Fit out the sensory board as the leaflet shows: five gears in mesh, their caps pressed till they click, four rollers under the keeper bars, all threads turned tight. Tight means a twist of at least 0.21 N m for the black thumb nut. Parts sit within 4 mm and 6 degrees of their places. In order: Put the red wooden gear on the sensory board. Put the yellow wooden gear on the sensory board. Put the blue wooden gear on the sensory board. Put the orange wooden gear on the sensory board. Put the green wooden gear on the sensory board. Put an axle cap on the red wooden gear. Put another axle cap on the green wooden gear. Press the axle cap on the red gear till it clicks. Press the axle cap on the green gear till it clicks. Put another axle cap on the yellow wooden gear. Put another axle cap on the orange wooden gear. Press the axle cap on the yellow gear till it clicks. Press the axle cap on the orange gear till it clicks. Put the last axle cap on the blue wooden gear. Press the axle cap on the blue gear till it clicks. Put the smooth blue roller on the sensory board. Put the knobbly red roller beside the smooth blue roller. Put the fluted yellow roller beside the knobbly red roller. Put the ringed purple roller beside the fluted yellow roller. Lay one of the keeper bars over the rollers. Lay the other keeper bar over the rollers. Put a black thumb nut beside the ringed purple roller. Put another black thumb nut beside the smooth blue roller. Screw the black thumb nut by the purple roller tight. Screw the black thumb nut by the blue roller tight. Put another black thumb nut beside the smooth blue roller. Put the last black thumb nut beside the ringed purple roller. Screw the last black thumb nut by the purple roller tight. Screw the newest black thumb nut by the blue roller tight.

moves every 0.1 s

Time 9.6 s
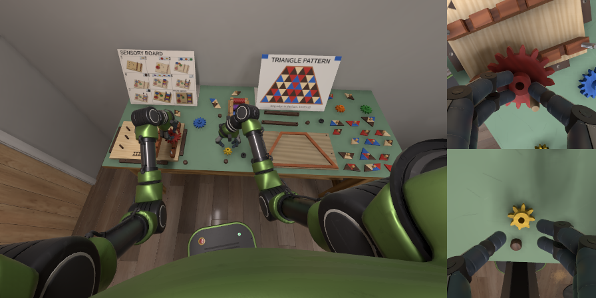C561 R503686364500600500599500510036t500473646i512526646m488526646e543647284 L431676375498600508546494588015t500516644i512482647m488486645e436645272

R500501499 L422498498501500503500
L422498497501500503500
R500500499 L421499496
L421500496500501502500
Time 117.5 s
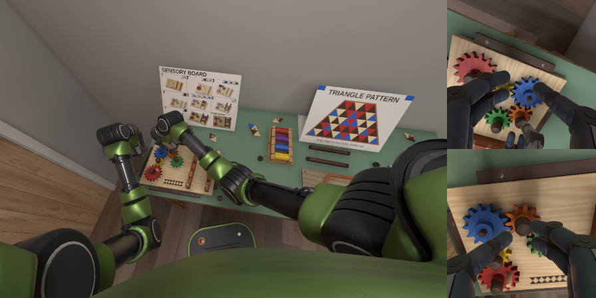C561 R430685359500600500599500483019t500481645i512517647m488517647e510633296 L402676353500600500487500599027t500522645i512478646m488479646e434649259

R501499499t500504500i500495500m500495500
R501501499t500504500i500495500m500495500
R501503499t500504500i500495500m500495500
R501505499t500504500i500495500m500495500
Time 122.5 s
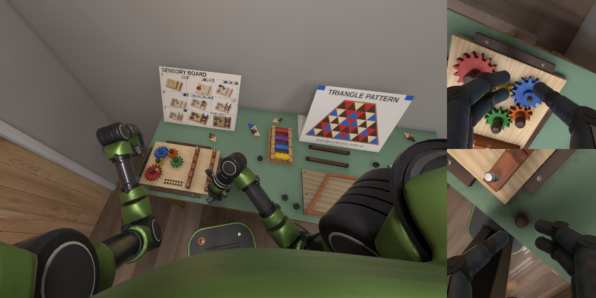C561 R492689302500600500577500564031t500476645i512524647m488523647e558650247 L401677353500600500487500599027t500522645i512478646m488479646e433649259

R500524498
R500531498
R500529498500500500500t500504500i500496500m500496500
R500523498i500495500m500495500
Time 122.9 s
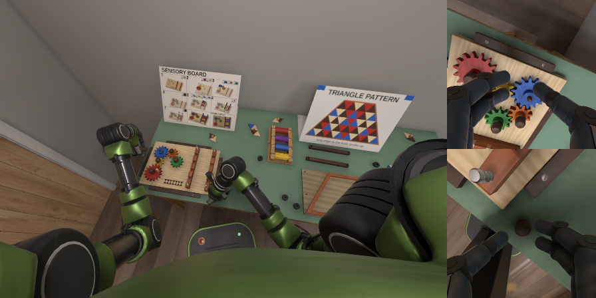C561 R492697302500600500577500564030t500476645i512523647m488523647e559650246 L401677353500600500487500599027t500522645i512478646m488479646e433649259

R501516499t500504500i500495500m500495500
R501509499t500504500i500495500m500495500
Rt500504500i500495500m500495500
Rt500504500
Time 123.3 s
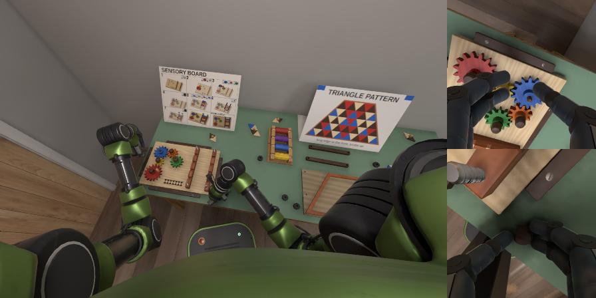C561 R492701302500600500577500564020t500481645i512518647m488517647e559650246 L401677353500600500487500599027t500522645i512478646m488479646e433649260

Rt500508497i500493498m500493498
Rt500515493i500488495m500488495
R500501499t500516493i500487495m500487495
R500496499t500513495
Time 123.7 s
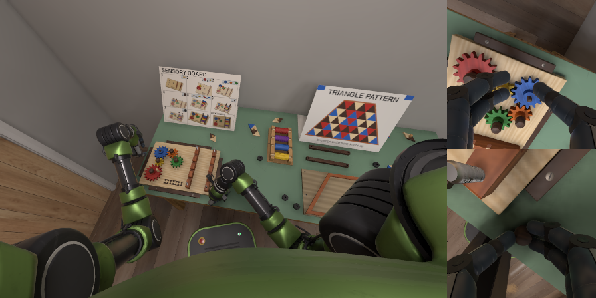C561 R492701302500600500577500564013t500485644i512515646m488515646e559650246 L401677353500600500487500599027t500522645i512478646m488479646e433649259

R500490499t500513495
R500479499m500487495
R501470499
R501464500
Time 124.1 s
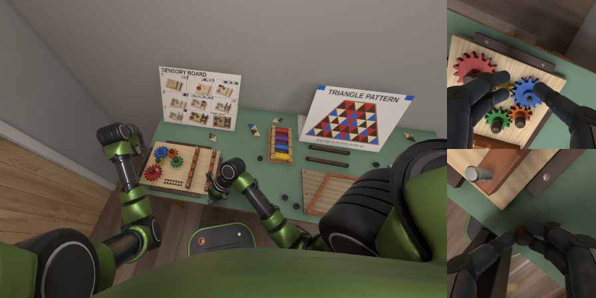C561 R492696302500600500577500564013t500485644i512514646m488515646e559650246 L401677353500600500487500599027t500522645i512478646m488479646e433649259

R501465500
R500475499
hold
hold
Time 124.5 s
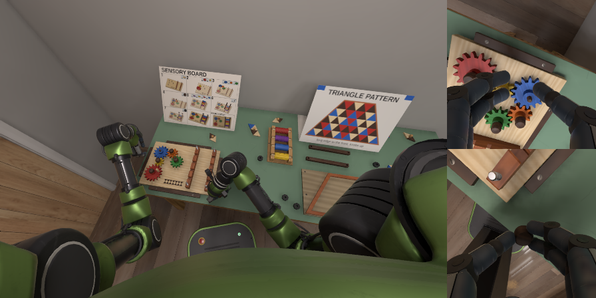C561 R492687302500600500577500564013t500485644i512514646m488515646e558650247 L401677353500600500487500599027t500522645i512478646m488479646e433649259

hold
hold
R493490505500502500500 L492495491
R485481512500505500500 L482491483500499500500
R469476524500510500500 L469491472500498500500
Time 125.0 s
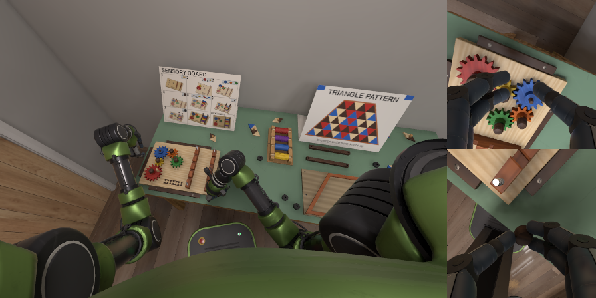C561 R490684303500600500578500563013t500485644i512514646m488515646e556651250 L399675351500600500486500599027t500522645i512478646m488479646e432649259

R457479532500515500500 L462494466500498500500
R447485540500519500500 L462497466500498500500
R442490543500522500500 L468498471
R441494545500525500500 L480499482500499500500
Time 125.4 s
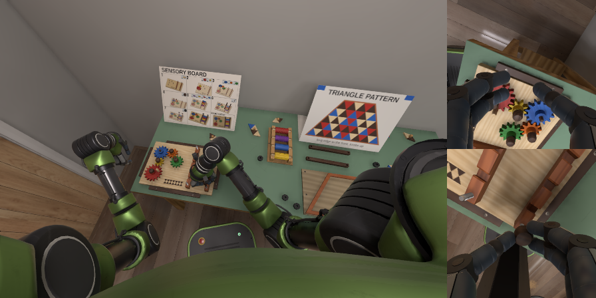C561 R474678316501600499589500546013t500485644i512514646m488515646e544651264 L387674340500600500484500599027t500522645i512478646m488479646e432650254

R440496545501526500500 L491499491
R441498545501527501500 L498499497
R440499545501528501500
R441500546501528501500
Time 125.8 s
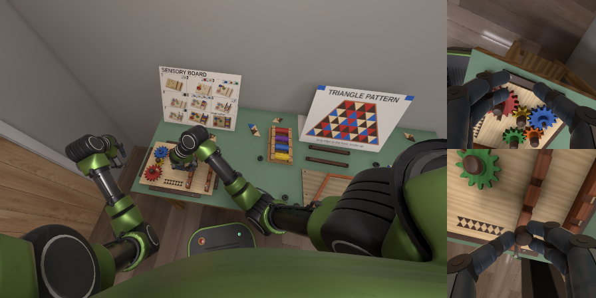C561 R454678331501600499599499517013t500485644i512514646m488515646e530647277 L384674338500600500484500599027t500522645i512478646m488479646e432650254

R440500546502527501500
R441502546502525501500
R441503545502523501500t500512495m500488495
R444507543501520501500
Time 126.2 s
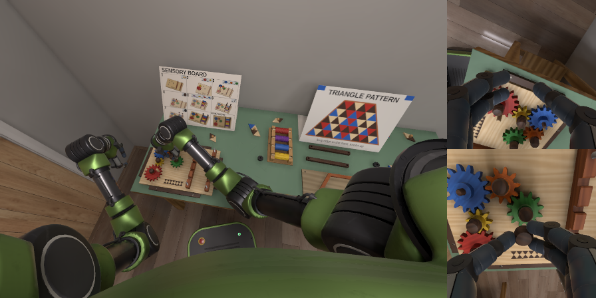C561 R433678347501600499599499486013t500485644i512514646m488515646e514638289 L385674338500600500484500599027t500522645i512478646m488479646e432650253

R448512540501517501500
R459518532501511501500
R471521523
R485517512
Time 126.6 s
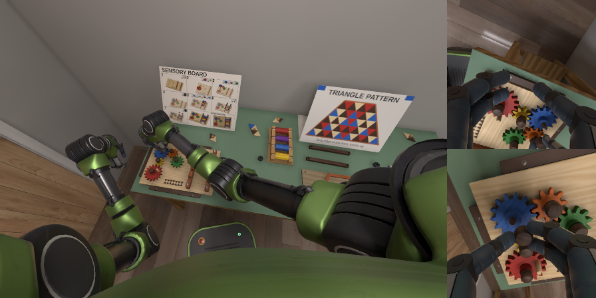C561 R418683359501600499596499471013t500485644i512514646m488515646e501625299 L385674338500600500484500599027t500522645i512478646m488479646e432650253

R494509505501501501500
R500503501
hold
R502500499501500500500
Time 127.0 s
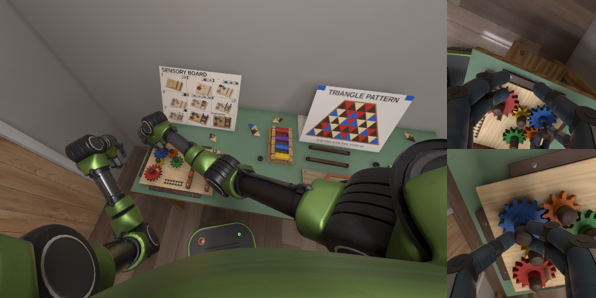C561 R416686360500600499596500471013t500485644i512514646m488515646e499623300 L385674338500600500484500599027t500522645i512478646m488479646e432650253

hold
hold
hold
R500503500499500498500
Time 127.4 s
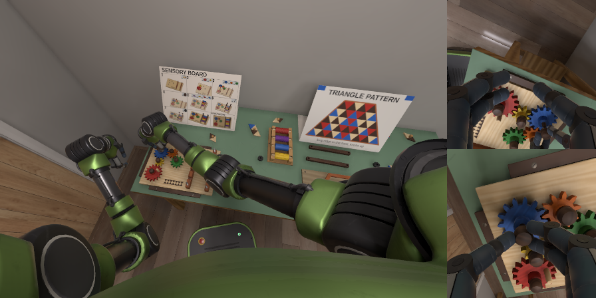C561 R416686360500600500596500471013t500485644i512514646m488515646e499624300 L385674338500600500484500599027t500522645i512478646m488479646e432650253

R499506500497500496500
R499508500
R500507499
R501507499
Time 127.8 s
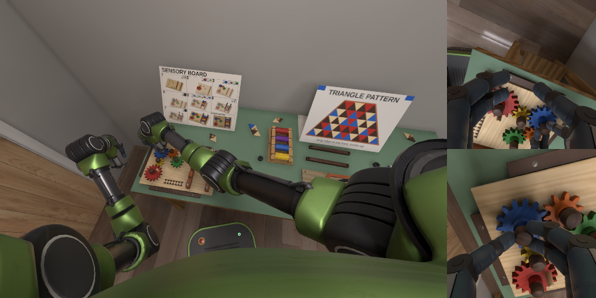C561 R415689360504600497595495471013t500485644i512514646m488515646e496620302 L385674338500600500484500599027t500522645i512478646m488479646e432650253

R502506499
R502504499
hold
hold
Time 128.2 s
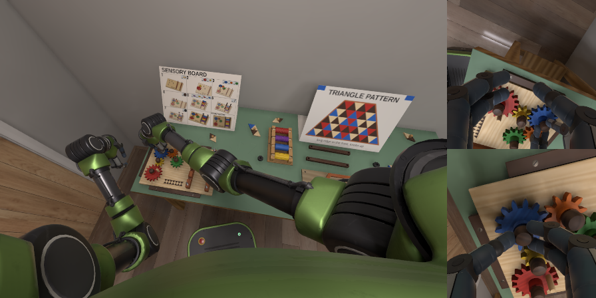C561 R415690361504600497595495471013t500485644i512514646m488514646e496619302 L385674338500600500484500599027t500522645i512478646m488479646e432650253

R501500499
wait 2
Rt500506498i500494498m500493498
Rt500499500i500499500m500499500
Rt500498500i500502500m500502500
Rt500498500i500503500m500503500
Rt500498500i500503500m500503500
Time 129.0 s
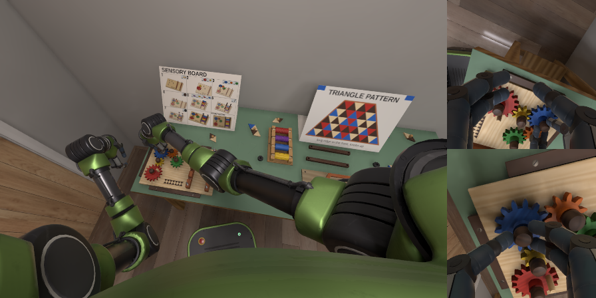C561 R415691360504600497595495471018t500482644i512517646m488517646e496619302 L385674338500600500484500599027t500522645i512478646m488479646e432650253

hold
R501498499500500500500i500502500m500502500
Rt500498501i500502500m500502500
R501498499501500501500t500497501i500503500m500502500
R502496499503500504500m500502500
R502491499503500505500i500502501
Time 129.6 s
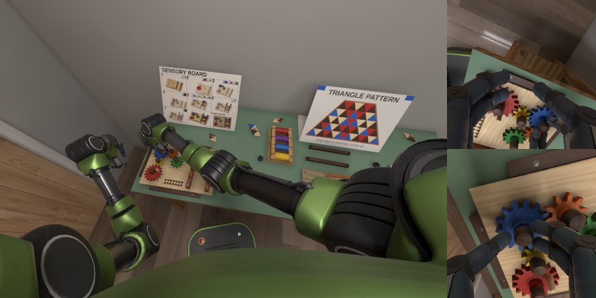C561 R415690360503600498596497471024t500479645i512520646m488520646e497620301 L385674338500600500484500599027t500522645i512478646m488479646e432650253

R502485499
R501483499
R501486499
R501491499t500504501i500494500m500496501
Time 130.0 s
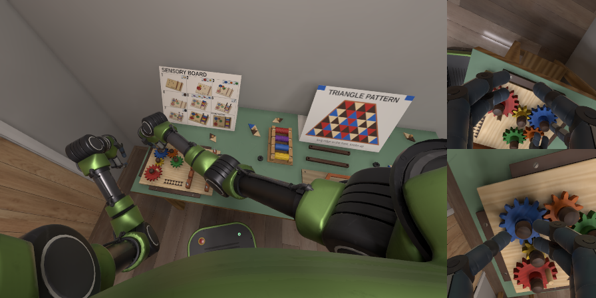C561 R415686361500600500596500471026t500478645i512522647m488521646e499623300 L385674338500600500484500599027t500522645i512478646m488479646e432650253

R501493499
R501496499t500504500m500496500
R501499499t500506500i500494500m500494500
R501501499t500506500i500494500m500494500
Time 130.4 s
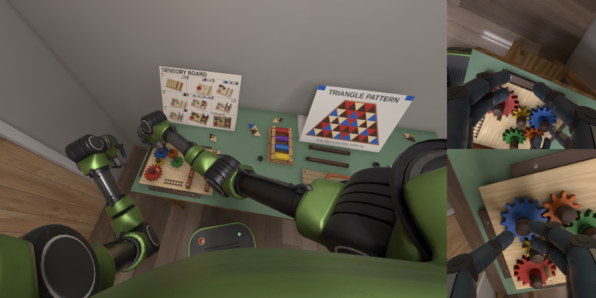C561 R415685360500600500596500471016t500483646i512516647m488516647e499624300 L385674338500600500484500599027t500522645i512478646m488479646e432650253

R501503499i500494500
R501504499t500506500i500494500m500494500
R501507499t500506500i500494500m500494500
R501509499t500506500i500494500m500494500
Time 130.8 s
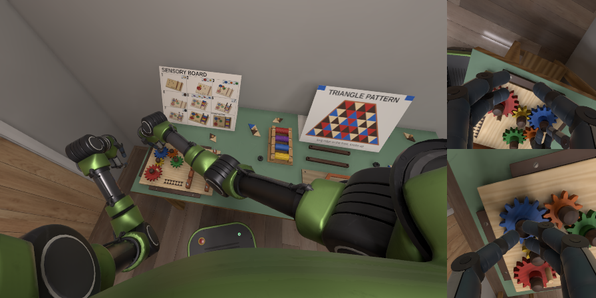C561 R415686360500600500596500471002t500490646i512509647m488510647e499623300 L385674338500600500484500599027t500522645i512478646m488479646e432650253

R501510499t500502499i500498499m500498499
R502512499t500507496i500493497m500492497
Rt500515492i500487494m500486494
Rt500519490i500484493m500483493
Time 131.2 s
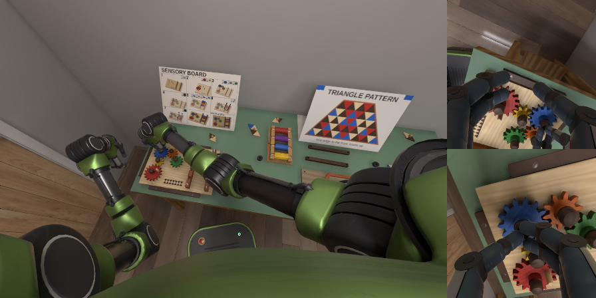C561 R415687361500600500596500471000t500496643i512506646m488508646e497623301 L384674339500600500484500599027t500522645i512478646m488479646e431650254

Rt500514493i500485494m500485494
R499509500m500486494
Rt500511493i500485494
Rt500512493m500485494
Rt500513492i500484493
Ri500483493m500484493 L499501501
Rt500514492m500483493 L498501502
Rt500513492m500484493
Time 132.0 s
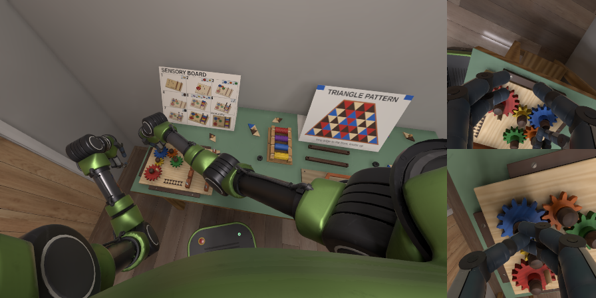C561 R415687361500600500596500471000t500501641i512505645m488505645e497623302 L384674339500600500484500599027t500522645i512478646m488479646e431650255

Rt500507496i500488496m500489496 L498501501
Rt500501499i500493498m500494498
Rt500494502i500498500m500499500
Rt500495502i500499500m500500501
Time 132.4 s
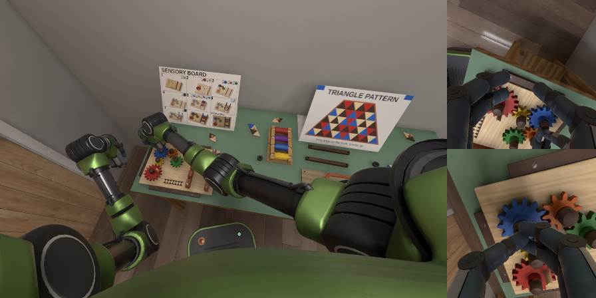C561 R415687361500600500596500470000t500499642i512506645m488506645e497623302 L384674339500600500484500599027t500522645i512478646m488479646e430650255

R499508500 L500500501
R500497500501500501500t500504498i500493498m500494498 L507500508
R502483501t500513492i500485494m500486494 L516500517500501500500
R513470505505502506500t500519488i500481491m500482491 L528500528
